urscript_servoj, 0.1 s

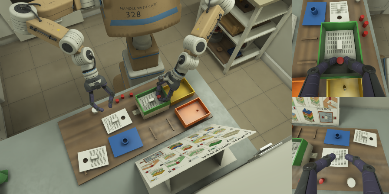R joints 119 54 -120 118 -50 -19 -133, 503 -301 152, 63 13 -77, 20 -98 0, 22, tips 0 -20 146, 0 19 147. L joints 109 -2 -132 72 -18 26 -167, 485 -44 89, 9 -52 -85, -99 -17 0, 13, tips 0 15 145, 0 -15 146. Torso joints 507. Base. Camera 960 -238 988, -47 13 -87, 27 96 -1
servoj([2.0791, 0.9438, -2.0999, 2.0574, -0.8689, -0.3398, -2.3201]) # right
rq_move(210) # right
set_thumb([0.000, -0.020, 0.146]) # right
set_index([0.000, 0.019, 0.147]) # right
servoj([1.8942, -0.0319, -2.2973, 1.2552, -0.3152, 0.4527, -2.9101]) # left
rq_move(228) # left
set_thumb([0.000, 0.015, 0.145]) # left
set_index([0.000, -0.015, 0.146]) # left
set_torso([0.507])
set_base([0.000, 0.000, 0.0000])

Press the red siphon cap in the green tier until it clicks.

set_index([0.000, 0.019, 0.146]) # right
servoj([1.8910, -0.0340, -2.2976, 1.2552, -0.3143, 0.4488, -2.9097]) # left
rq_move(255) # left
set_thumb([0.000, 0.010, 0.144]) # left
set_index([0.000, -0.006, 0.143]) # left
set_base([0.000, 0.000, 0.0001])
